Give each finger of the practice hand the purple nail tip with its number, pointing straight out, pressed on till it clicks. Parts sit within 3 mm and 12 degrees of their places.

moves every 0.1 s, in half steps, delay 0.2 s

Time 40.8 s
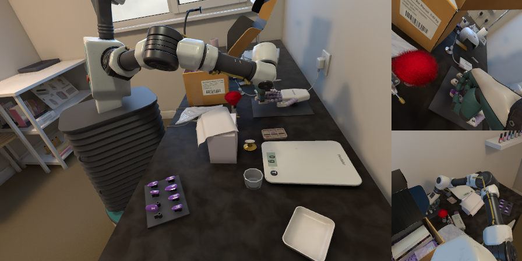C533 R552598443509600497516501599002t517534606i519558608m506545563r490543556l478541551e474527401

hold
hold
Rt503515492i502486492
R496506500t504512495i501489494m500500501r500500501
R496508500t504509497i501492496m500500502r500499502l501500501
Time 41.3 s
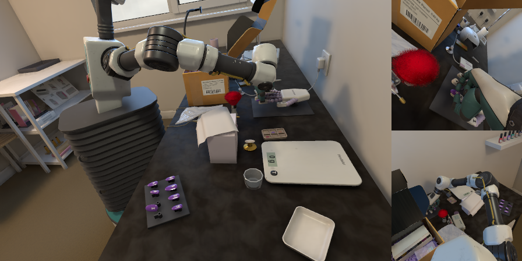C533 R552599443509600497516501599001t515535605i520557608m506545563r490543556l478541551e474527401

Rt503506498i501495498m500499504r500499503l501499502
R496508500t503504499i501497499m500499504r500499503l501499503
Ri500497499m500499504r500499503l501499503
hold
hold
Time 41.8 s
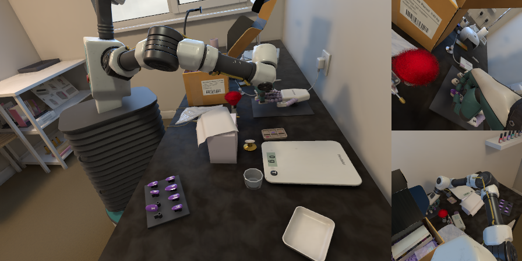C533 R552599443509600497516501599001t517535605i519558607m506544567r490542559l479540554e474527401

R496508500m500500502r500500502l500500501
R496510500500500500500
hold
R496512498
hold
Rr500500499
Rm500500499
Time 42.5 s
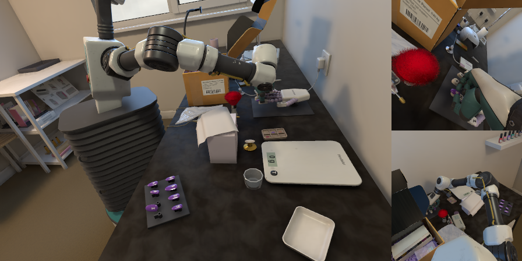C533 R552599443509600498516501599001t517535605i518558607m506543570r490541562l479540556e474527401

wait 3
R496512500
R496514500
hold
Rt501503500
hold
hold
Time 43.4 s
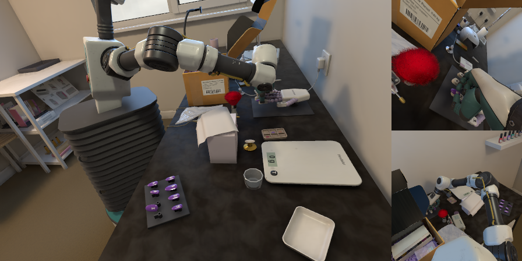C533 R552599443509600498516501599001t517535605i519558606m506543569r490541562l479540556e474527401

R496516498
hold
R498518498
hold
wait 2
R498516498
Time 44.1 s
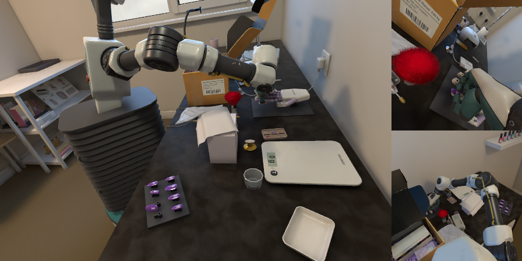C533 R552599443509600498516500599001t517535605i519558606m506543569r490541562l479540556e475527401

R498518498
hold
R496520498
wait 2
R498512500i500497500
R498506500t500501500i500499500
R498500500t500499500i500501500
R500494500t500496500i500503500
R498484500t500495502i500504500
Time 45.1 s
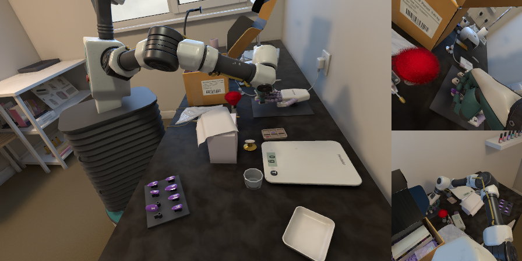C533 R552600443509600498516501599001t517535605i519558606m506543569r490541562l479540556e475527401

R498472500
R494460503t500498501i499503501m500500502r500500501l500500501
R494456503i499502501m500500503r500500502l500500502
R496468500t500499500i499502501m500500504r500499503
Rr500499503l500500502
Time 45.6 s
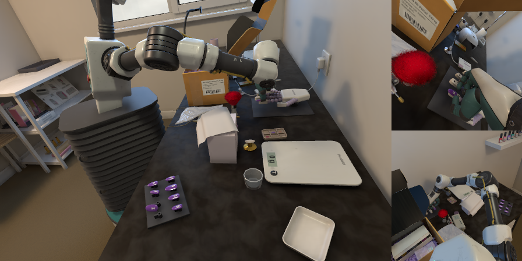C533 R552596443509600498516501599008t517530606i518562606m506543569r490541562l479540556e474526401

Ri500501501m500500502r500500502
Rt501499500r500500501
Rl500499501
R496490500l501499501
R496480500
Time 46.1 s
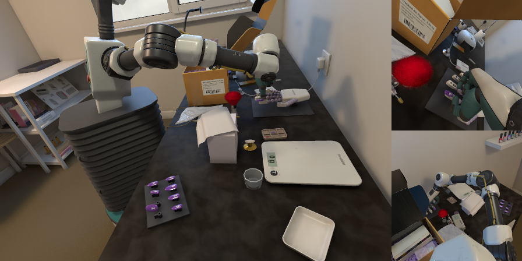C533 R552592443509600497516501599010t517529606i518565608m506543574r490540566l478540559e473525401

R496466500
R496458502
R494454499500492496500
R489458491499478488500
R482456482500460480500
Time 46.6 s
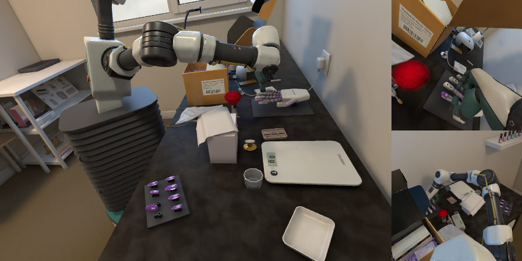C533 R552586443509600497516501599010t518529606i518565608m506543574r490540566l479539560e472524401

R473452473499444474500
R468446469501434472500
R462448468503432475500
R458450468508434479500
R457456471512438485500
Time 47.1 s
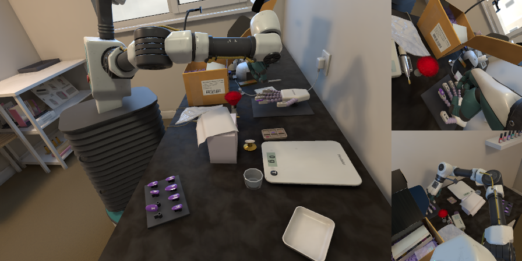C533 R548574438528596506474502597010t518529606i518565608m506543574r490540566l479539560e468525397

R459462474513448491500
R466470480512460497500
R475480489508476501500
hold
R492496501500496502500
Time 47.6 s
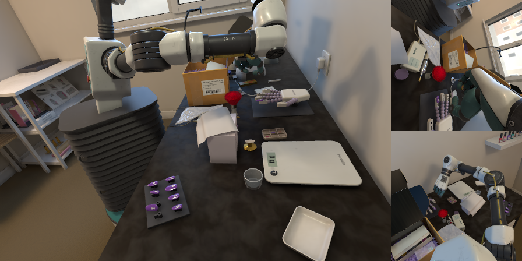C533 R539565432530591530434497575010t518529606i518565608m506543574r490540566l479539560e467525395

hold
R496496500500500500500
hold
Rt500497505i499504506
Rt500487514i497516515
Rt499472518i497531516
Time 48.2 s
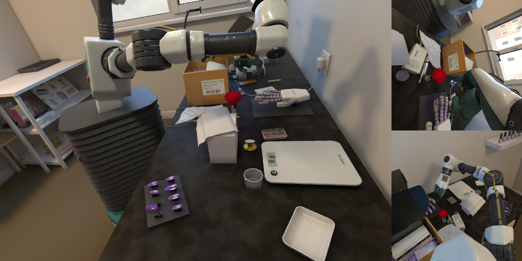C533 R539565432529591531433496574011t518529606i518565608m506543574r490540566l479539560e467525396

Rt499468513i499534509
Rt498472504
Rt498485498i501510498
Rt498493498
hold
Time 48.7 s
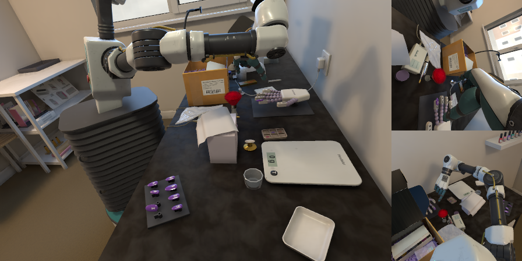C533 R539565432529591531433496574067t516492624i515604624m506543574r490540566l479539560e467525396

hold
B499499497
B496494488
B492487474
B487479459
B483473446
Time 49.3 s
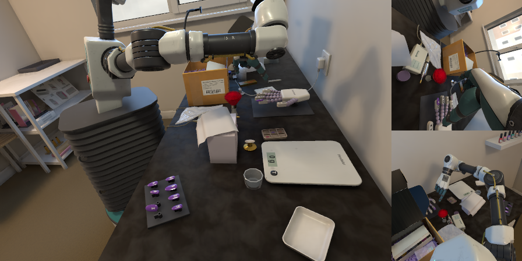C533 R538565429529591530434496575072t515487623i515605623m506543574r490540566l479539560e466525394

B479468435
B476465427
B474464423
B474463423
B475464425
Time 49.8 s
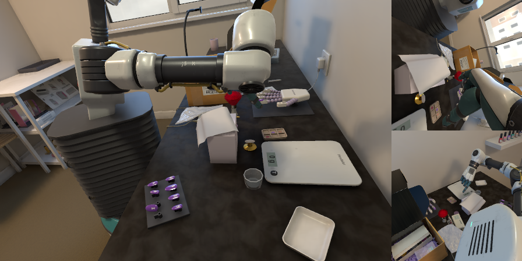C533 R518565375535591523452496588072t515487623i515605623m506543574r490540566l479539560e436525354

B477467430
B479471437
B484476450
B488482464
B493489478
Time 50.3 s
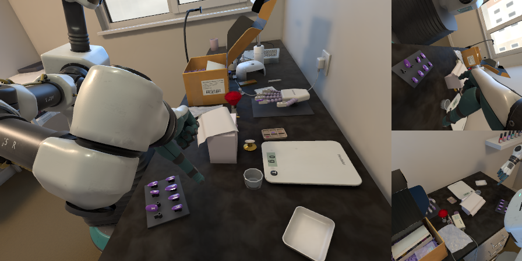C533 R481565324540591514475496597072t515487623i515605623m506543574r490540566l479539560e399525325

hold
hold
hold
hold
hold
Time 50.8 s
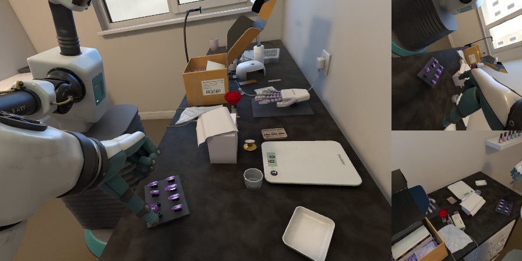C533 R472564315540591512481496598072t515487623i515605623m506543574r490540566l479539560e392525321

hold
hold
hold
hold
R496498504500498500500t500501500i500498501
R493504509496484496500t500512501i500481502
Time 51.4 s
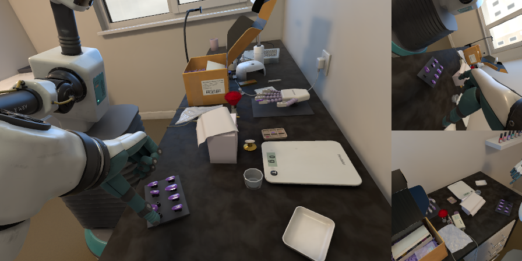C533 R472565315540591512481496598072t515487623i515605623m506543574r490540566l479539560e393525321

R492510515491468491500t500513502
R488520521489452489500t500515501
R485528528489442487500t500513500i500489500
R483538530491436489500t500511500i500488500
R481542528493434491500t500511500
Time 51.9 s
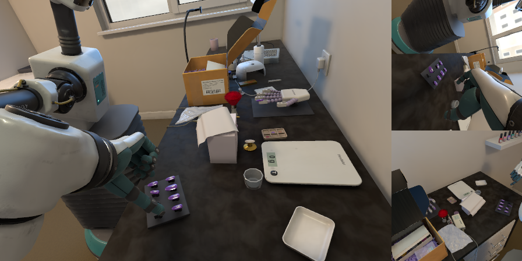C533 R471567317542589515462502592050t515500625i515587625m506543574r490540566l479539560e394524322

R479548528495434492500t500510500
R475554529499434494500t500502500i500497500
R471560529504436500500t500503499i500494499m500500498r500500497l500500498
R467564528506436503500t500499500i500499500m500500501r500500501l499500500
R465566526509440505500t500505499i500496499m500500499r499500500l500500499
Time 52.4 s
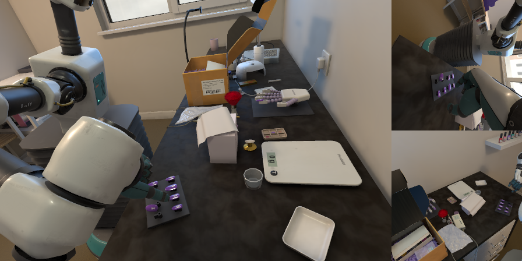C533 R466581325533587536415511552029t515515625i515575625m506543574r490540566l479539560e402521324

R462562524511446505500t500502500i500503500m500500502r500500502l500500501
R468548518511460505500
R473532513506472503500
R485514508504486502500
R492502503
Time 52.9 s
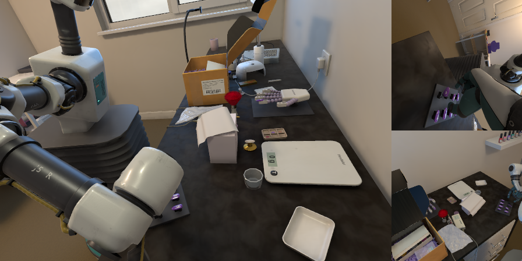C533 R457596331509584553401504511026t515518624i515574625m506543574r490540566l479539559e410522326

hold
hold
hold
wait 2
R497508510498500500500
R498518516
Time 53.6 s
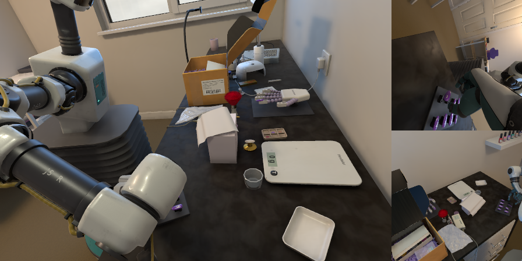C533 R456598332507584555400504507026t515518624i515575625m506543575r490540566l479539559e410522326

R498524520
R500522518
R498518516500502500500
R497514512
R499508506
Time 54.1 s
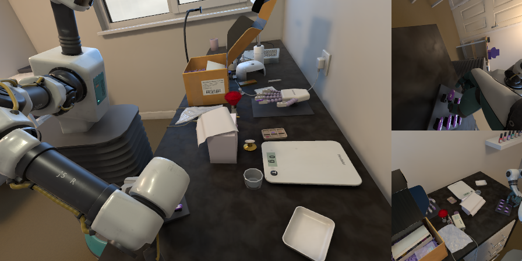C533 R456603335507584554400503507026t515518624i515575625m506543575r490540566l479539559e412523327

R498504504
hold
hold
hold
hold
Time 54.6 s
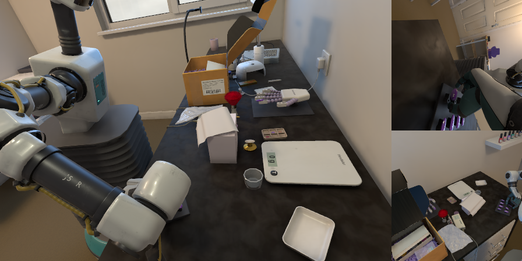C533 R456605336507584554400503508026t515518624i515575625m506543575r490540566l479539559e413523327

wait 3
Rt500505500i500496500
R496494500
hold
Rt500504500i500497500
Ri500497500
Rt500503500i500497500
Rt500504500i500497500
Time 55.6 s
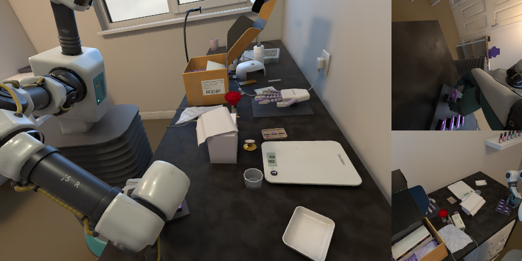C533 R456605336507584554400503508018t515523624i516570625m506543575r490540566l479539559e412524326

Rt500503500i500498500m500500499r500500499
Rt500505499i500495499m500500497r500500497l500500498
Rl501500497
Rt500507499i500493499m500500497r500500497
R498496502m500500497r500500497l501501497
R498492502m500500497
R498488500498498500500m500500497r500500497l500500498
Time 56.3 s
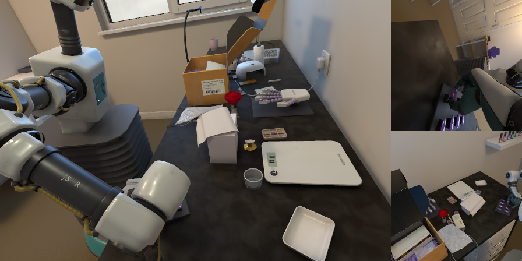C533 R456605336507584554400503508016t515525624i515569625m506543572r491540563l479539557e412523326

R498484500496498500500m500500497r499501498l500500498
R498480500490496499500
R498476502480492498500
R500474504470488497500m500501498r500501499l500501499
R506476503460484498500
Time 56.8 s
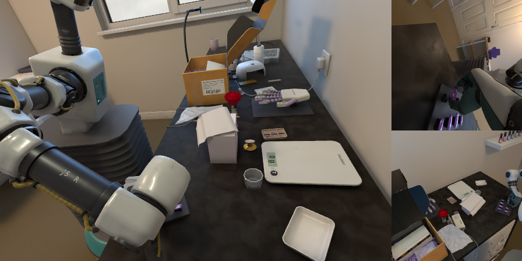C533 R456603335506586550400504505016t515525625i515569625m507543567r490541559l479540554e411521327

R510482501452480499500
R512486499447480498500
R510492499449480498500
R510498497449480498500
R508504499451480497500
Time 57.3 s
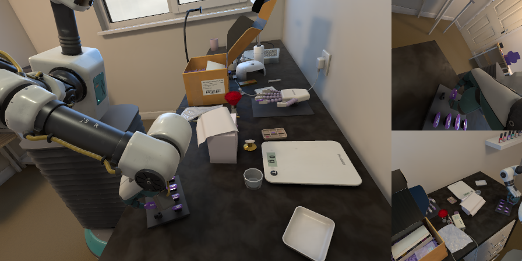C533 R458599334503599514401505488016t515525625i515569625m507544565r490542559l478541553e416509334

R506504501457482497500
R502500502468486498500
R498498502480492498500
R498498502488496499500
hold
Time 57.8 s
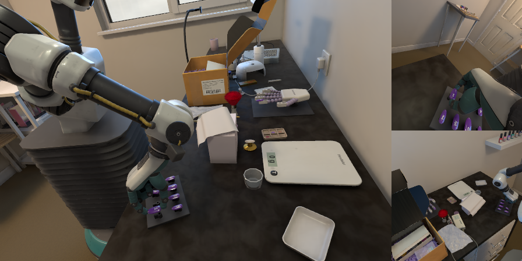C533 R460600332505598481404500473016t515526625i515569625m507544565r490542559l478541553e424503342

hold
hold
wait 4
R498500500
R498504500
R498506500
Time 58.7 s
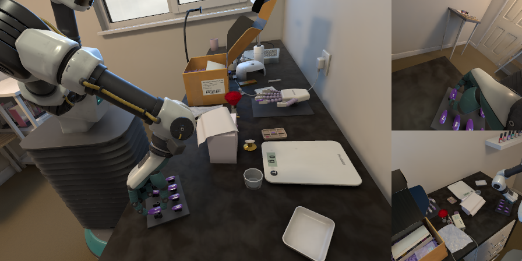C533 R460601332506597476404499471016t515526625i515569625m507544565r490542559l478541553e425502344

R498504500
R498502500
R498500502
R498500502
Rt499506498i501493498r500501499
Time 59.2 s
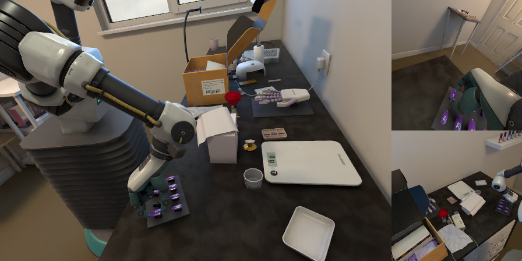C533 R460602331506597476404499471016t515526625i515569625m507544565r490542559l478541553e426503344

hold
hold
hold
hold
hold
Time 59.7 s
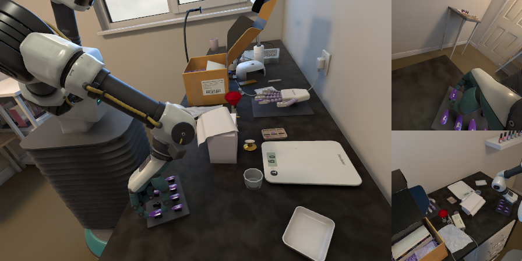C533 R460603331506597476404499471016t513525624i515568625m507544565r490542558l478541553e426503344

R498498502
R498500500
R498502500
hold
R498500502
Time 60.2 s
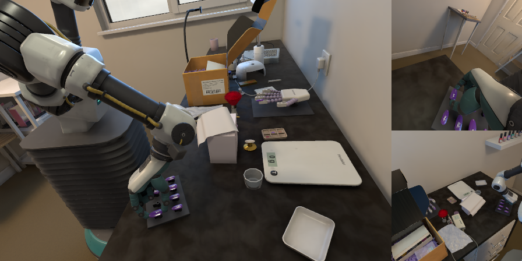C533 R460603331506597476404499471016t513525624i515568625m507544565r490542558l478541553e426504344

Rt502507499i501495499
R498498502
hold
hold
hold
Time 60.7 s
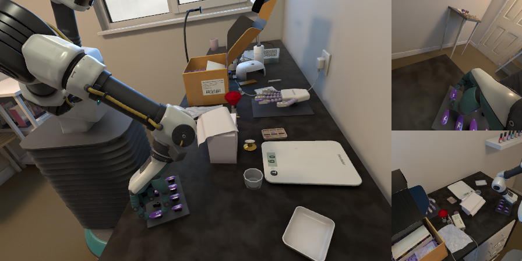C533 R460604331506597476404499471016t514525624i515569625m507544565r490542558l478541553e427504344

hold
hold
R500498500
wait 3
Rt500503500i500497500
R498496502t500499500i500499500
Rt500498500i500502500
Rt500496500i500504500
hold
